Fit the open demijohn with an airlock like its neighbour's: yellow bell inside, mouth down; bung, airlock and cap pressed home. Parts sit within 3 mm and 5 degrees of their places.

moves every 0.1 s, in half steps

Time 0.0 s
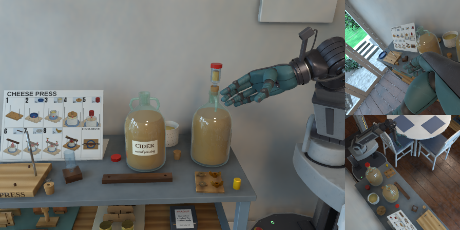C522 R538549401425540447452521585093t515490622i521603619m504605623r487605619l472601598e603543419

R498500502
E507501
E526504
E555508
E586512
E616516
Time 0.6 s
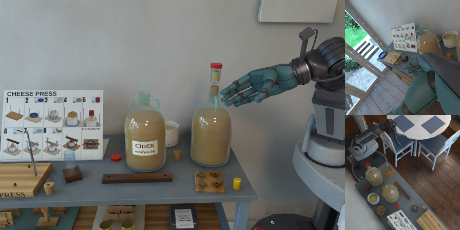C522 R538549401425540447452521585093t515490622i521603619m504605623r487605619l472601598e603543419

E639519
E656522
E665523
E664523
E656522
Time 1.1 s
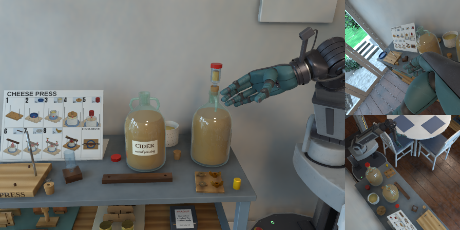C522 R538549401425540447452521585093t515490622i521603619m504605623r487605619l472601598e603543419

E638520
E614516
E583512
E550507
hold
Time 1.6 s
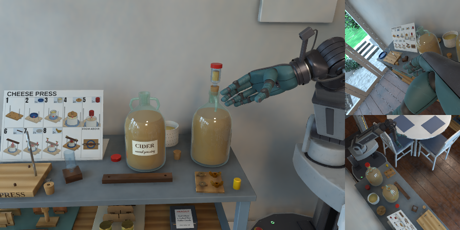C522 R538549401425540447452521585093t515490622i521603619m504605623r487605619l472601598e603543419

hold
hold
hold
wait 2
E498500
E487498
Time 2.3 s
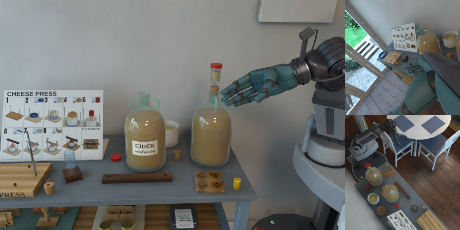C522 R538549401425540447452521585093t515490622i521603619m504605623r487605619l472601598e603543419

E464496
E435493
E404490
E376487
E354485
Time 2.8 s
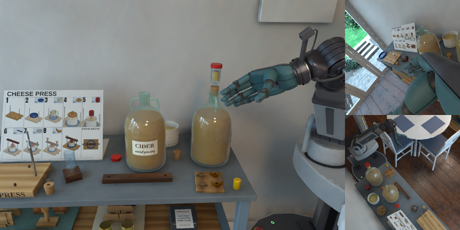C522 R538549401425540447452521585093t515490622i521603619m504605623r487605619l472601598e603543419

E339483
E333482
E335483
E345484
E361486
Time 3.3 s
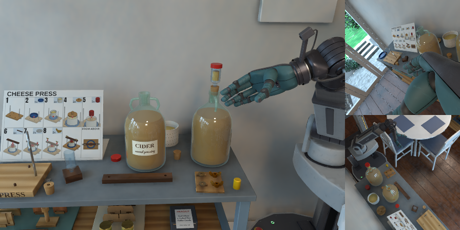C522 R538549401425540447452521585093t515490622i521603619m504605623r487605619l472601598e603543419

E386488
E416491
E449494
hold
hold
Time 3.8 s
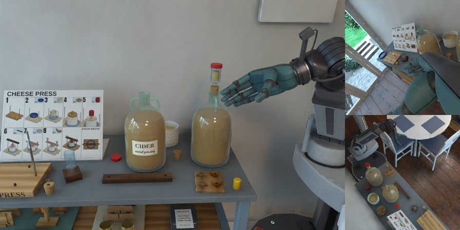C522 R538549401425540447452521585093t515490622i521603619m504605623r487605619l472601598e603543419

hold
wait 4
Ri499500500m500496501r500499500
Ri497500500m500479500r500485503l500495503
Ri496500500m501449487r500456498l502473507
Ri496500500m502442471r503435474l506447497
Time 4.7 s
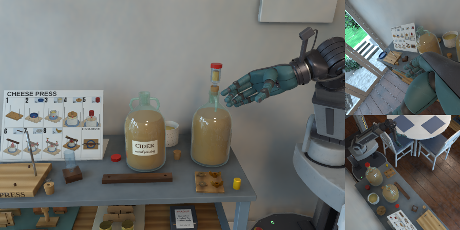C522 R538549401425540447452521585087t515490622i519603619m504581623r487588622l472593602e603543419

Ri497500500m502458470r504445459l509441476
Rm501481479r503471466l507460470
Rr502491480l504484477
Rm500496493r500498493l502496491
Rr500499495
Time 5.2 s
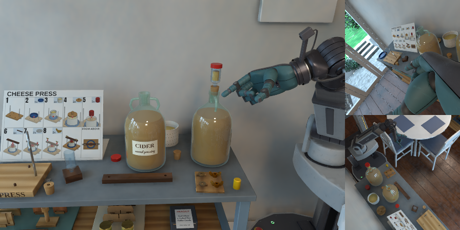C522 R538549401425540447452521585066t515490622i516603619m506538591r491532581l480534576e603543419

Rl501499498 B508504500
Rl502499498 B521510500
Rl502499497 B533516500
Rr500500499 B537518499
B532516499
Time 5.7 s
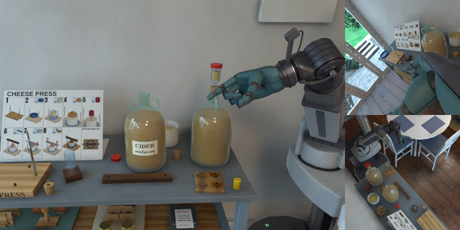C522 R528549396425540447452521585065t515490622i516603619m506536587r491532578l481532573e591543413

Rl501500498 B519510500
hold
hold
hold
hold
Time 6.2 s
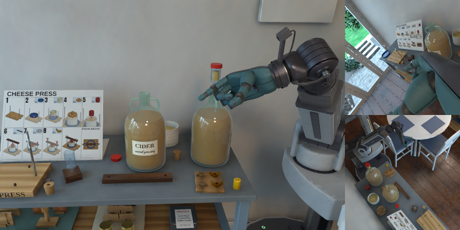C522 R522549393425539447452521585065t515490622i516603619m506536587r491532578l481532571e587543411

hold
hold
hold
R478514513500504498500
R455530526499510496500
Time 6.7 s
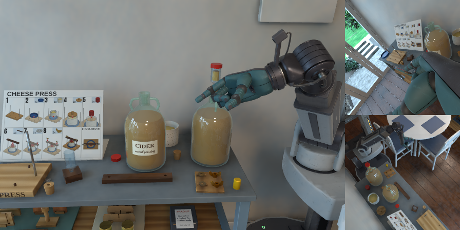C522 R519551394424540449454522586065t515490622i516603619m506536587r491532578l481532571e586543411

R435546541499514496500
R422558551499518494500
R411566557499520492500
R405570558499522492500
R403570560499522492500
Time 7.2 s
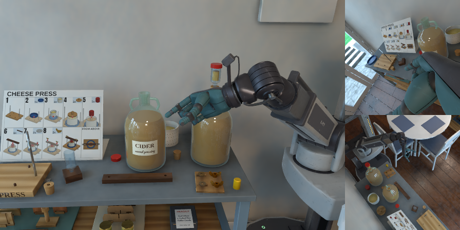C522 R497567408419544461470525592065t515490622i516603619m506536587r491532578l481532571e568553414

R406570562499522492500
R404570562499522492500
R405570560499522492500
R403572560499522492500
R404572562497522492500
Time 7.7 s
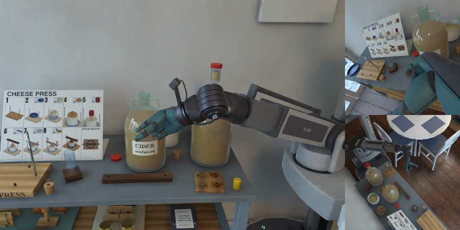C522 R475584422416549475487527595065t515490622i516603619m506536587r491532578l481532571e543565419

R406570562497522492500
R408570561497524492500
R408572563497524492500
R410572567497524492500
R413572573495528493500
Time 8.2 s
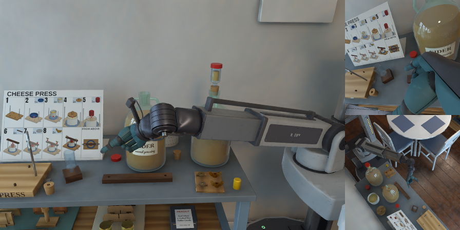C522 R449605441416554493511530595065t515490622i516603619m506536587r491532578l481532571e515577425

R419572574497530494500
R428572581499532494500
R439570585501536494500
R453570595499544496500
R467570599497550496500
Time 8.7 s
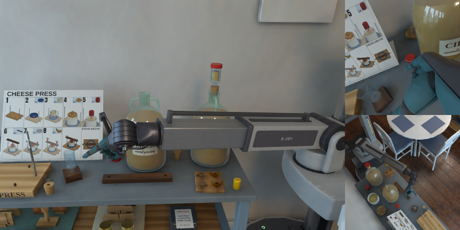C522 R433624464421558520543531585065t515490622i516603619m506536587r491532578l481532571e488591434

R481564598494552497500
R490554590492548499500
R498542571494540499500
R501530550496530499500
R500516526498516498500
